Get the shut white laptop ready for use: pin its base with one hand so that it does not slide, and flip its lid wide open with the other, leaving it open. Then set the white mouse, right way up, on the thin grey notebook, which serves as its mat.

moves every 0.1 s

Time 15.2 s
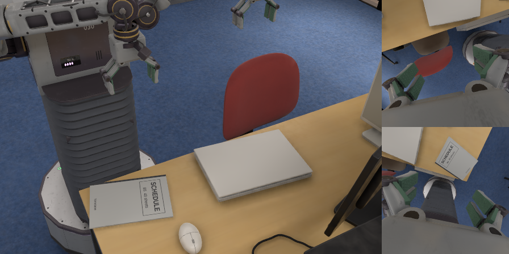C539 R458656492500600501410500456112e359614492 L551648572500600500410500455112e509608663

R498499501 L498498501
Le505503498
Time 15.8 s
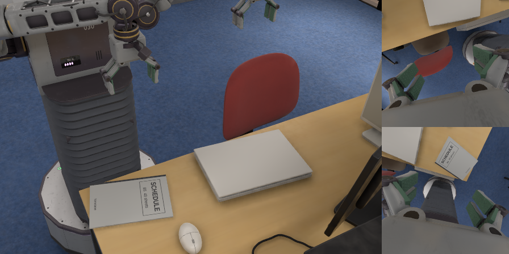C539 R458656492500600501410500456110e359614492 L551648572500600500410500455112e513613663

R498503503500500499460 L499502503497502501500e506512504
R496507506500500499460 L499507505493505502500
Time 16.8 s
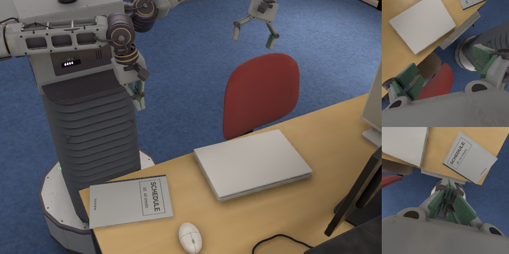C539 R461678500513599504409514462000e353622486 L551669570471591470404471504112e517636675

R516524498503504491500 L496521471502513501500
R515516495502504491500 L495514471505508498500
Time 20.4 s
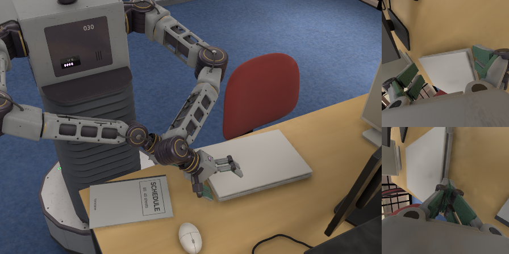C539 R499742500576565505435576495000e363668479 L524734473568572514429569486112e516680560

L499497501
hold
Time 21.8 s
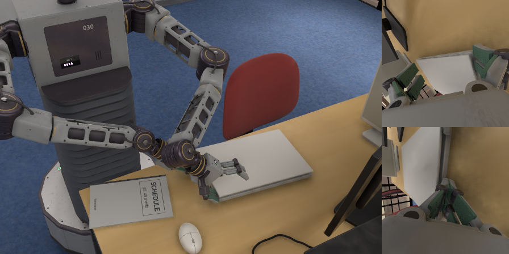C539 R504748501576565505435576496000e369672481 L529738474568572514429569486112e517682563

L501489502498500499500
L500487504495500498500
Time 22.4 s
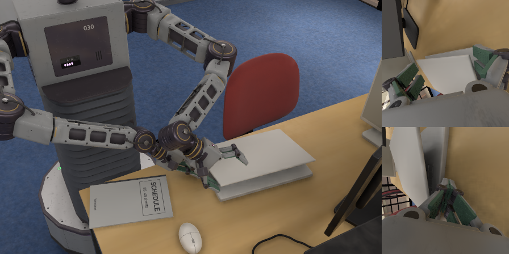C539 R504749501576565505435576496000e369673481 L529727478573569501434570473112e524679570

L495469512488500496500e513490516
L495470513489500496500
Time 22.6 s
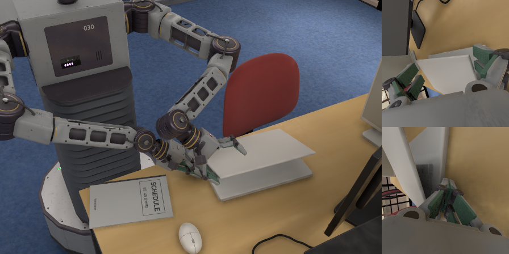C539 R504749501576565505435576496000e369673481 L528720480575566494436569466112e527677574

L495471514489500496500
L494472515489499496500
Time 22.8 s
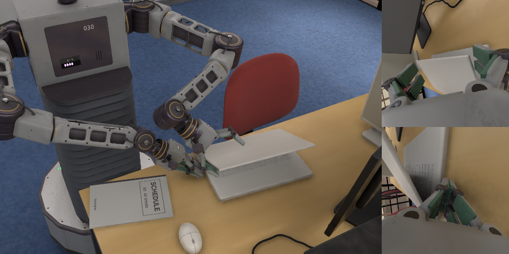C539 R504749501576565505435576496000e369673481 L527715483576563488438567460112e530675578

L495479512492499496500
hold
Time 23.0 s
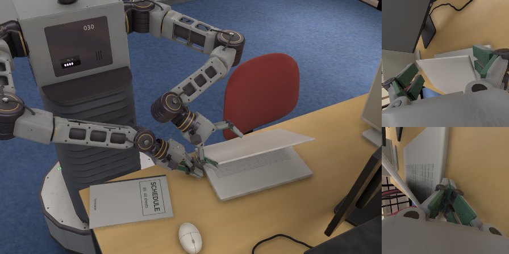C539 R504749501576565505435576496000e369673481 L526711485578561485440567456112e531675581

L499496501
hold
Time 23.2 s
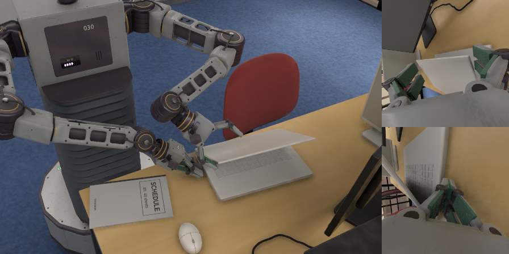C539 R504749501576565505435576496000e369673481 L526711485578561485440567456112e531675581

hold
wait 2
R498497502
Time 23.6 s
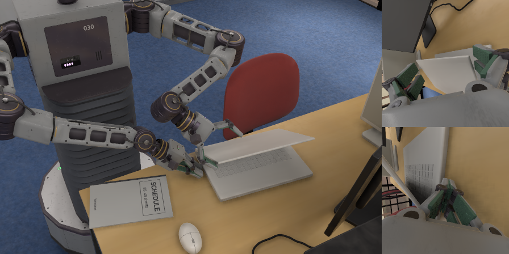C539 R504749501576565505435576496000e369673481 L526711485578561486440567456112e531675581

hold
hold
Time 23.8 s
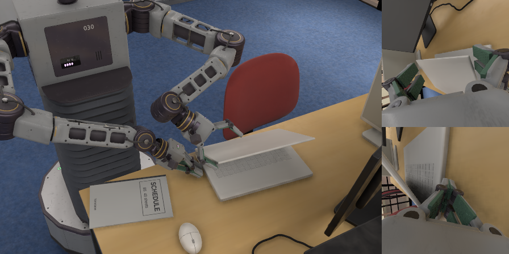C539 R504748501576565505435576496000e369673481 L526711485578561486440567456112e531675581

hold
R500493500501500494500 L500501499
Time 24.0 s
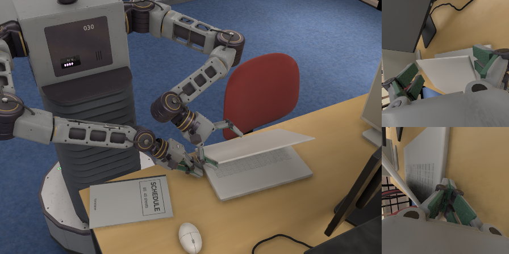C539 R504748501576564505436576496000e369673481 L526711485578561486440567456112e531675581

R502487499501500488500 L501503498
R503487500501500484500 L500504498500499498500
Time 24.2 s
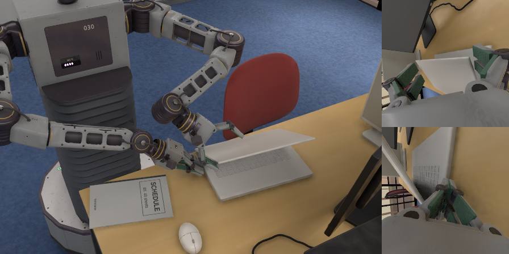C539 R505745501582556505444583496000e365678481 L527712485578560486440567456112e531675581

R504489503502500482500e480545506 L500502499499498495500
R506493504502500483500 L502501501499496491500
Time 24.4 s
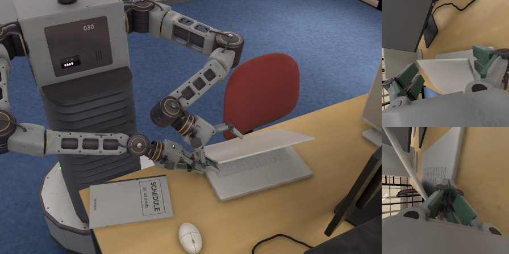C539 R506744501589545506455589497000e360687482 L527713484581557487444569454112e530675580

R508496504501500485500 L503500503498494488500
R508500503500500490500 L503499504498494487500
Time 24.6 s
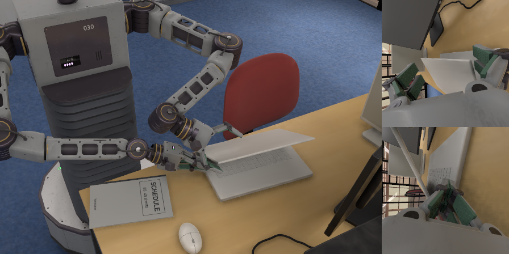C539 R508744502593537507463593498000e358697485 L528713485587548490453573451112e529676578

R506502502 L502497505498495488500e495496490
R503504502 L501495505499496492500e497490492
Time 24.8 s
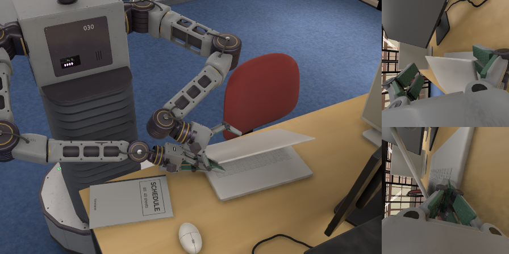C539 R509745502593535507465594497000e359701487 L529713486591541493461576448112e528676576

R500507502 L499494503e498491494
R499506501 L498496502e499495497
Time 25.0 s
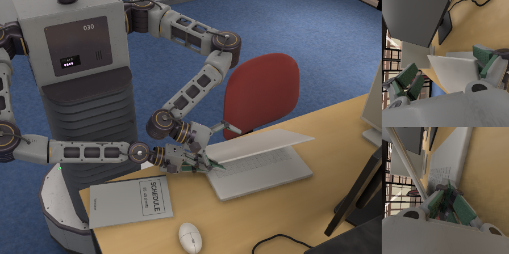C539 R510746503594534507466594497000e359702488 L529712486591540493463577448112e528673575

R499503500
hold
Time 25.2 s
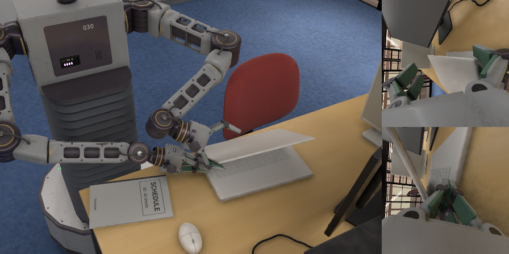C539 R510746503594534507466594497000e359703488 L529712487591540494463577448112e528673575

hold
R499504500 L497496501499498501500e497485492
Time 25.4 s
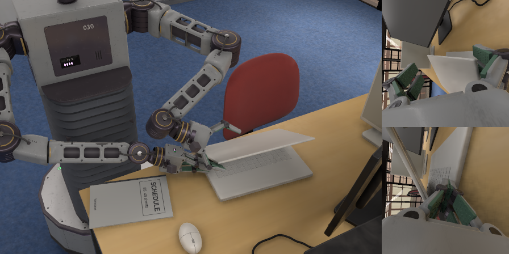C539 R509746503594534507466594497000e359703488 L529712487591540494463577448112e528673575

R499505500 L496493504499495501500e496467488
R499507500e503499500 L496488507498491502500e493457485
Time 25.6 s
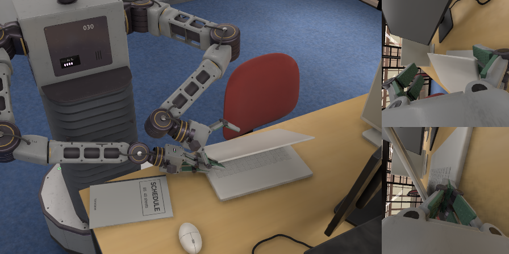C539 R509746503594534507467594497000e359703488 L528711488591541498465576445112e528666573

Re503501501 L495485511497487503500e489454485
R499508500 L493482514495483505500e486453486
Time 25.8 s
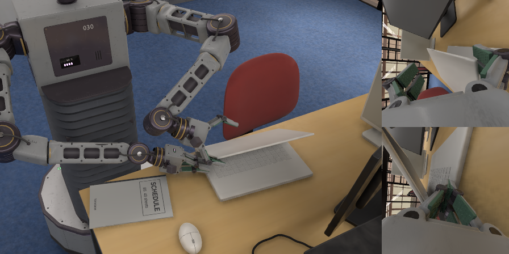C539 R509746503594533507467594497000e359703488 L527708490590543506469574440112e525656570

L492483516494479507500e485457489
L492484518493478509500e488466494
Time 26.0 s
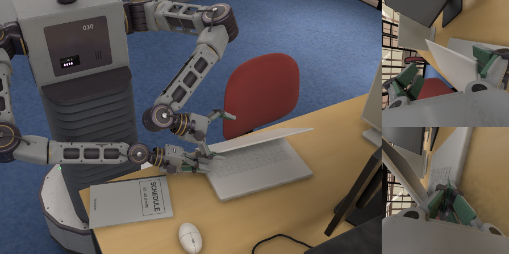C539 R509746503594533507467594497000e359704488 L526705494586548518476569432112e522646568

L493486520493478511500e494475501
L494488522492479512500e499479508
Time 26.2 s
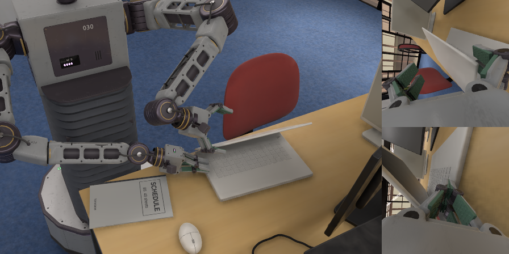C539 R509746503594533507467594497000e359704488 L524703498578556528482564425112e521640568

L495488523491479513500e502480512
L496489523491480514500e505480518
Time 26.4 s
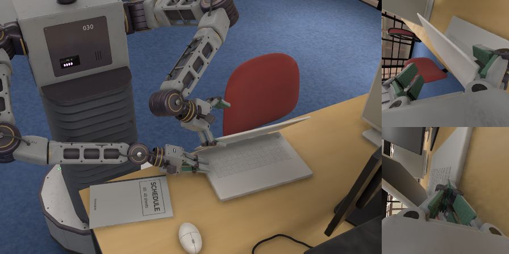C539 R510746503594533507467594497000e359704488 L523701503568565535488557419112e522635571

L496490524490482516500e508482523
L495492524490483517500e514490530
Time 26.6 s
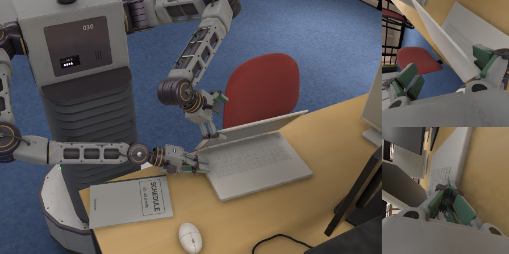C539 R510746503594533507467594497000e359704488 L522699508555574538493550414112e523631576

L495493525489484517500e519501534
L495493526488485517500e521507540
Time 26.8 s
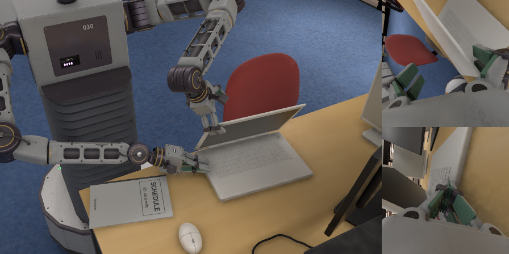C539 R510746503594533507467594497000e359704489 L520698513541583537497542409112e527630584

L495493527487485518500e521510545
L494493528487487519500
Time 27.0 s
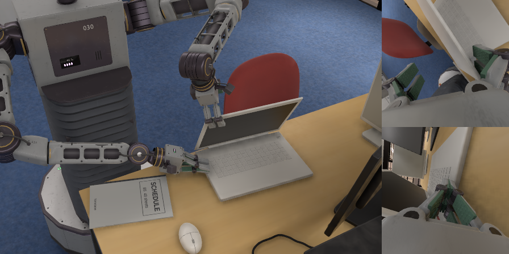C539 R510746503594533507467594497000e359704488 L519696519526591532502533406112e532632594

L494493529487489518500
L493495529487490517500
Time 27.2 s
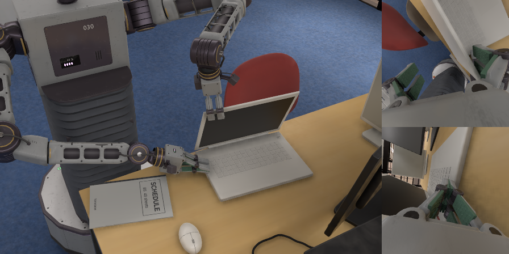C539 R510746503594533507467594497000e359704488 L518695525512596524506524403112e536635606

L493496529487491516500
L494497529487493515500
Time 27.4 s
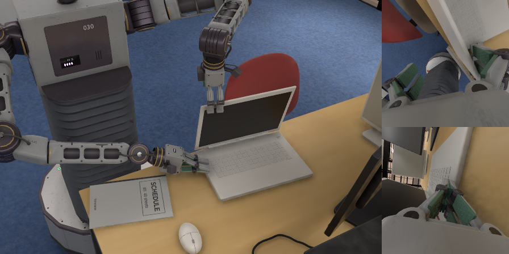C539 R510746503594533507467594497000e359704488 L516695532499599515510515402112e539640618

L494498529488494514500
L494499529488494513500
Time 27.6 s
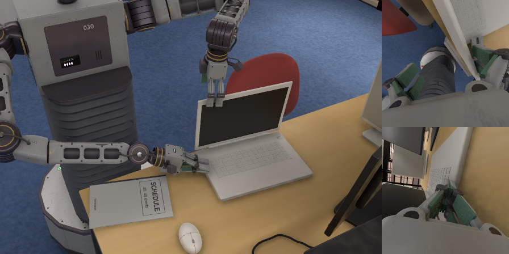C539 R510746503594533507467594497000e359704488 L515694538489599506513507401112e539646630

L494501529489494512500
L495502529489494511500
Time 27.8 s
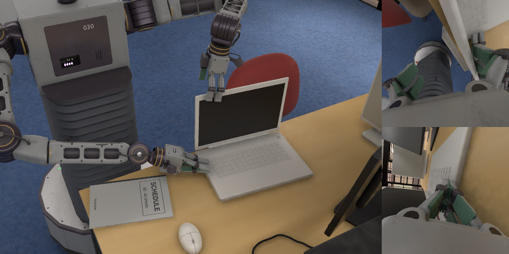C539 R510746503594533507467594497000e359704488 L514695544480598497517500401112e538653642

L494503529490495511500
L494505530491495509500
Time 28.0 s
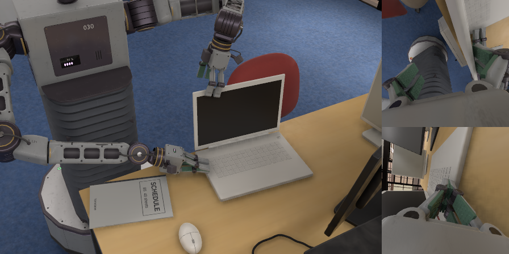C539 R510746503594533507467594497000e359704488 L513696550473596488521494402112e535660653

L494506530491494508500
L494508531491494507500e471527546
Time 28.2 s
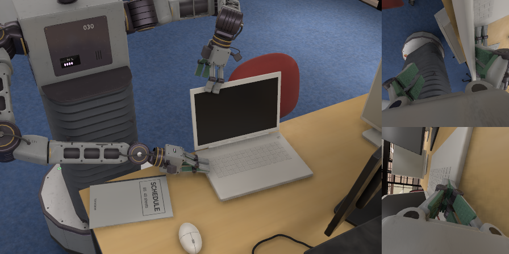C539 R510746503594533507467594497000e359704488 L511698557468593480527488404112e530667663

L495510530492492506500e467520544
L496511530493491505500e463515542
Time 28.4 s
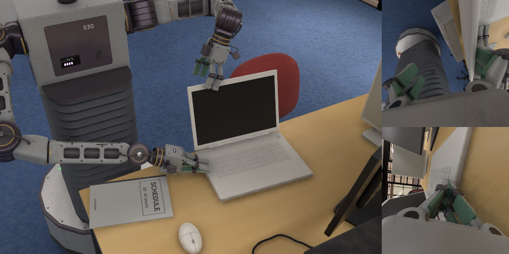C539 R510746503594533507467594497000e359704488 L510700563466590472533484407112e522672674

L497511527495490504500e463513538
L497510523496489502500e464513532
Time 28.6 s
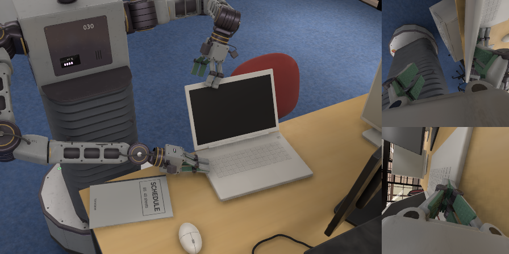C539 R510746503594533507467594497000e359703488 L510703569466588466541481411112e514675683

L497509517497490501500
L498507512498493501500
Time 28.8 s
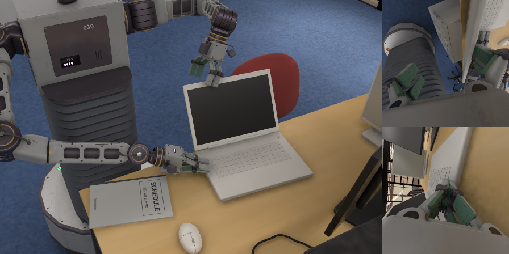C539 R510746503594533507467594497000e359704488 L509705572468587462547479414112e506678688

L499503507499496501500
hold
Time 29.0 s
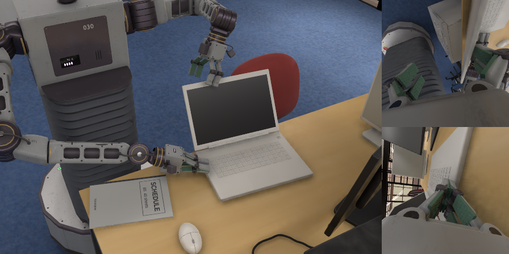C539 R510746503594533507467594497000e359704488 L509705573468586460549479415112e503679691

hold
hold
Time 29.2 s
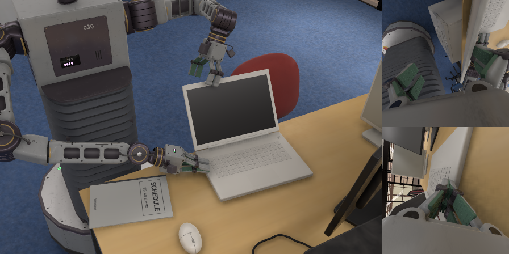C539 R510746503594533507467594497000e359704488 L509705573468586460549479415112e503679691

hold
R497496501500500501500 L504487503
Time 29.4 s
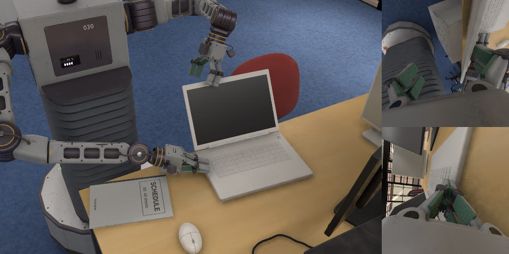C539 R510746503594533507467594497000e359704488 L510705574468586461549479415112e503679691

R494484501 L509474506
R488475501497500503500 L509460510e507503495
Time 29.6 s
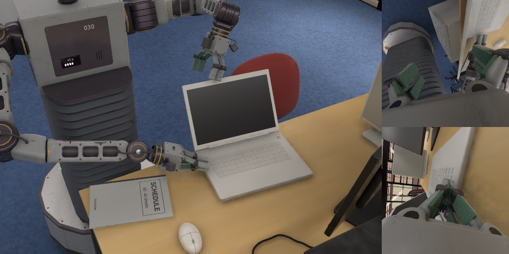C539 R508742503594534507466594497000e357702487 L513698575468586460549479415112e504679690

R483476498494501508500 L508451514e510503492
R485483490490502514500e504454483 L505455512e512499492
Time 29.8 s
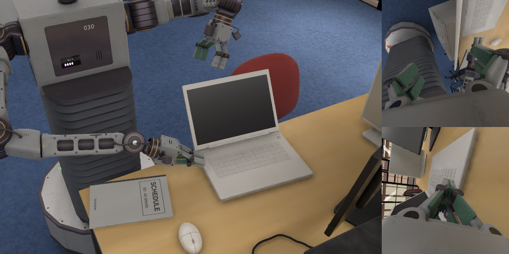C539 R505738502591541503459591492000e355696484 L514687578469586460549479415112e505680689

R490489480487503519500e514451487 L501467507e512496492
R494490467485503522500e517458492 L500479504
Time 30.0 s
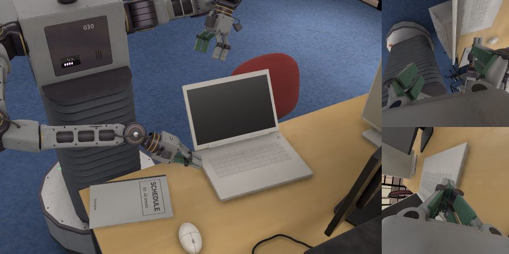C539 R503736496584555496446582484000e357686481 L515681579469586460549479415112e507680687

R495489457485503523540e521464497 L500487504500500500500
R495489449485503524540e525461500 L499493503
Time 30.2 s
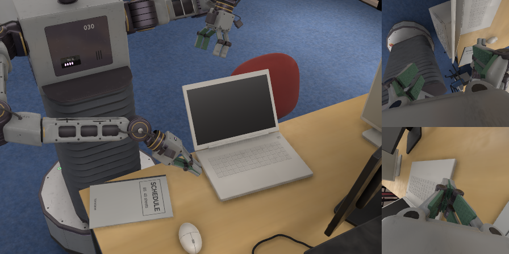C539 R502734486573567488432570477003e361678480 L515679580469586460549479415112e508679687

R496489444484504524540e529459504 L498497503
R496491441484504524540 L499500503
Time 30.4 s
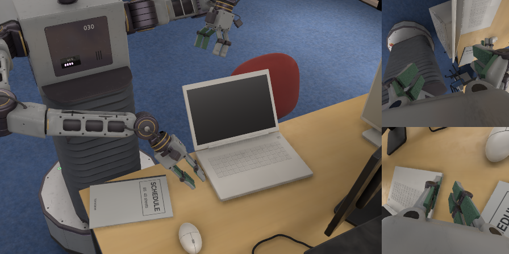C539 R501732473560577478420553472038e367670480 L515679580469586460549479415112e508680687

R496493440484504524540
R496496445484503522540 L499500501
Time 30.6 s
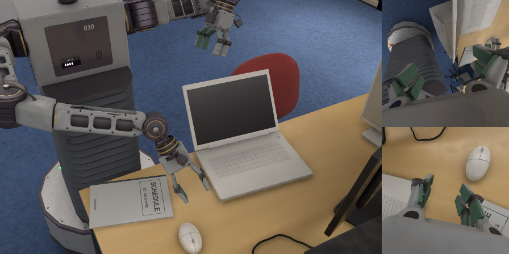C539 R500731461545583467412535469070e374665483 L515680581469586460549479415112e508680687

R496498450485503521537e540490521
R495501455486504519500e541494524
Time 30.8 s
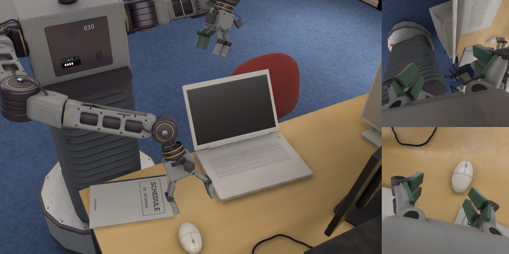C539 R499731450531586458407518468098e382662487 L515680581469586460549479415112e508680687

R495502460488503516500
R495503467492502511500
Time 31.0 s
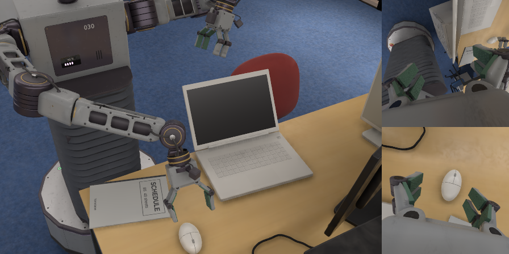C539 R499732442520585452405505469098e389662491 L515680581469586460549479415112e507680687

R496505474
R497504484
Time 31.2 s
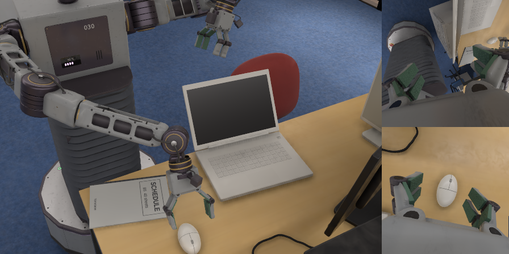C539 R498734437518585450405502469098e393664494 L515680581469586460549479415112e507680687

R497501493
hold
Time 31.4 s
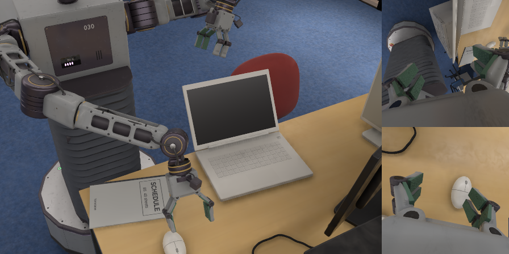C539 R498734436518585450405502469098e393665494 L515680581469586460549479415112e507680687

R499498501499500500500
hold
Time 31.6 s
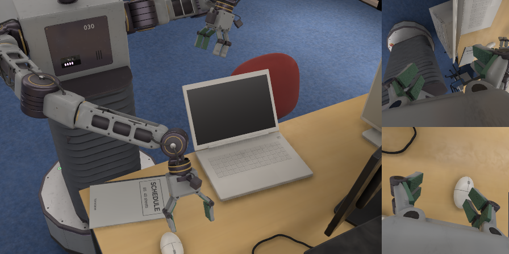C539 R498734436518585450405502469098e393665494 L515680581469586460549479415112e507680687

R494498497
R487498492
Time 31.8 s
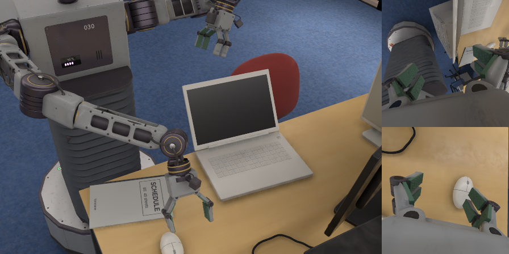C539 R497734435518584450405502469098e392665493 L515680581469586460549479415112e507680687

R481498488
R477498486
